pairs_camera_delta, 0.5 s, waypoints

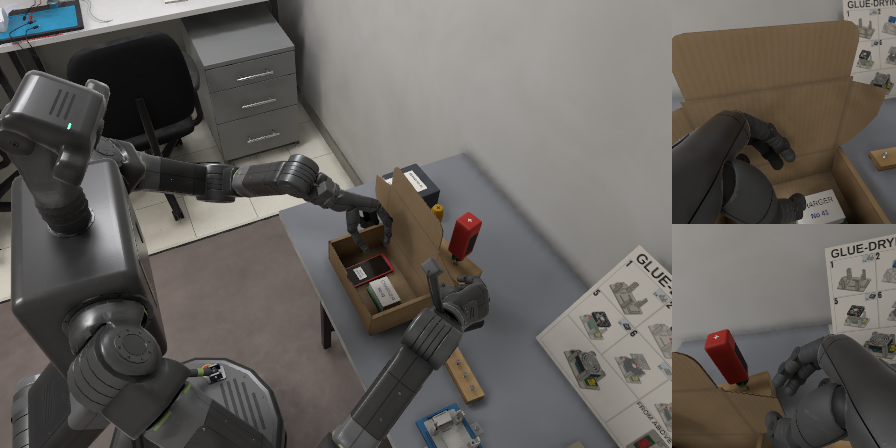R 218 116 957, -13 -13 98, 98 -14 11, 24, tips 15 29 124, 24 68 125, 6 68 124, -10 40 66, -21 39 59. L 85 39 1105, 33 90 29, -89 39 -22, 32, tips 15 -23 124, 24 -70 126, 6 -71 125, -10 -40 66, -22 -39 59. Base. Camera 1033, 1 -65 -76

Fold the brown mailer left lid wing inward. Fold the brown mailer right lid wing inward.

R: position x=+13 y=-12 z=+15 rotation rx=-3.4 ry=-0.8 rz=-1.7 grip=+3 thumb thumb_x=+0 thumb_y=-3 thumb_z=+1 index index_x=+0 index_y=-1 index_z=+0 middle middle_x=+0 middle_y=+0 middle_z=+1 ring ring_x=+0 ring_y=+0 ring_z=+1 little little_x=+0 little_y=+0 little_z=+1 | L: position x=-30 y=-133 z=+21 rotation rx=-5.8 ry=-1.2 rz=-6.6 grip=-11 thumb thumb_x=+0 thumb_y=-9 thumb_z=-1 index index_x=-1 index_y=+7 index_z=-1 middle middle_x=+0 middle_y=+5 middle_z=-1 ring ring_x=+0 ring_y=+0 ring_z=-1 little little_x=+0 little_y=+0 little_z=-1 | base forward=+0 left=+0 turn_left=+0.0
